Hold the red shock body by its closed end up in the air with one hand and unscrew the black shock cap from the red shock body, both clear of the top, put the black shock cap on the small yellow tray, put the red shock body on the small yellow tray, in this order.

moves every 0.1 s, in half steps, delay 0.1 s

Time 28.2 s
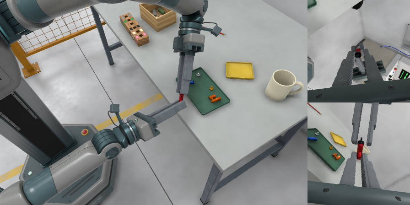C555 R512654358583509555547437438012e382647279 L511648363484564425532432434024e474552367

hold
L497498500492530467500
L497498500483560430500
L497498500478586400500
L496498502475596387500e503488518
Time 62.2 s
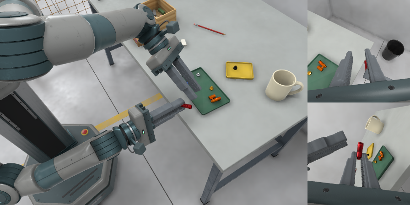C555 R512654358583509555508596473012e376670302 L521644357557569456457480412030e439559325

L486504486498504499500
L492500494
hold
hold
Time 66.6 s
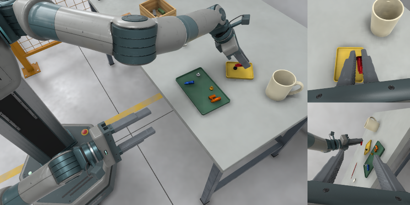C555 R487652342583509555508596473071e355681287 L580674414559581499501498400014e482587359

L524532528504492498500
L511516515
L503506505
hold
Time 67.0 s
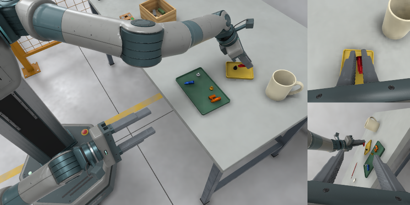C555 R487652342583509555508596473071e355681287 L584680419559580503505500400014e485594363

hold
hold
hold
L497508500
L497520500500500497500
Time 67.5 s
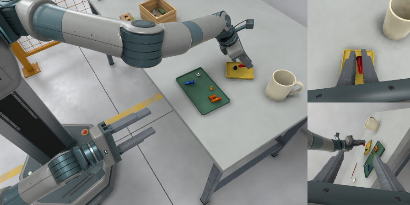C555 R487652342583509555508596473071e355681287 L584680419560580503505500400014e485595364

L497534500
L497542500
L497538500
L497530500501500498510
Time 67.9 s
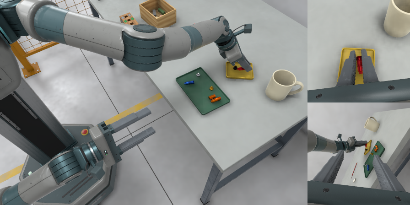C555 R487652342583509555508596473071e355681287 L584685419560580503505500400014e485598364

L497516500
hold
hold
hold
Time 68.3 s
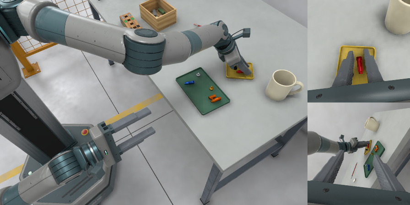C555 R487652342583509555508596473071e355681287 L584689419561579504505500400024e485601364

hold
L494484500
L494466500498500499504
L490436499
L484408500500500500522
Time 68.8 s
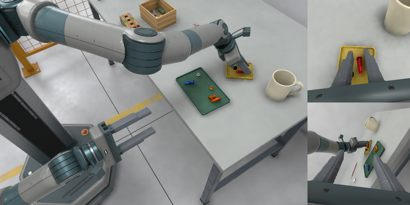C555 R487652342583509555508596473071e355681287 L584685419561579503505500400028e485599363

L474384499
L467372498500500500516
L464378499e479408482
L466392500500498500506e479418485
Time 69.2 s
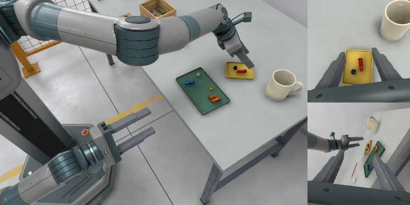C555 R487652342583509555508596473071e355681287 L581670419561579503505500400064e483590361

L473416498e484436491
R497498500 L479440500e488460492
L487464500499500502500e493480496
hold
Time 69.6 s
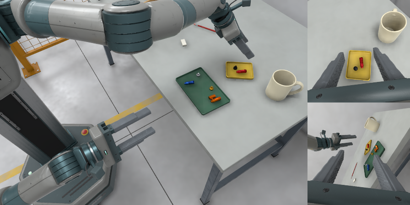C555 R487652342583509555508596473071e355681287 L577657419561579504506500400070e480577358

hold
hold
hold
hold
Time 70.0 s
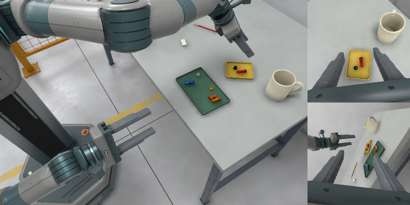C555 R487652342583509555508596473071e355681287 L577656419561580503506500400070e479577358

hold
hold
hold
hold
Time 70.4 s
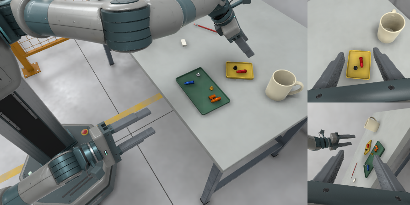C555 R487652342583509555508596473071e355681287 L577656419561580503506500400070e479577358

hold
hold
hold
hold
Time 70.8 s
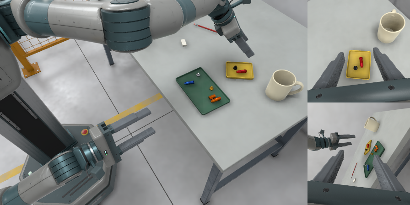C555 R487652342583509555508596473071e355681287 L577656419561580503506500400070e479577358

done
